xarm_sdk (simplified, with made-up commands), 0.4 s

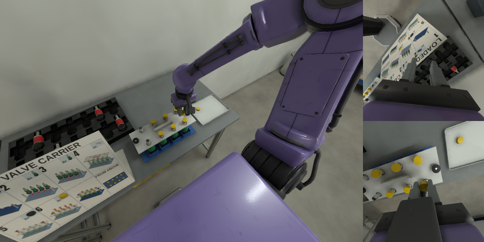R 425 -248 188, 8 0 -100, -10 -99 -1, 23. L 461 421 330, 0 0 -100, 83 56 0, 36. Base. Head -33 56. Camera 109 -39 668, 47 -30 -83, -54 -84 0
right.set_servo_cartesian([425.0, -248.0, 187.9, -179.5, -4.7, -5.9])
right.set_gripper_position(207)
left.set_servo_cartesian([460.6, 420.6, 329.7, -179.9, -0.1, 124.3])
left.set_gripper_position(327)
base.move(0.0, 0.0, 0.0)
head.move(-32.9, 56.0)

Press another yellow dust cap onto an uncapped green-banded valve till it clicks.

right.set_servo_cartesian([405.6, -100.6, 200.8, -180.3, -1.7, 18.1])
right.set_gripper_position(0)
left.set_servo_cartesian([461.0, 420.6, 329.8, -179.9, 0.0, 124.3])
base.move(-0.1, 0.0, 0.0)
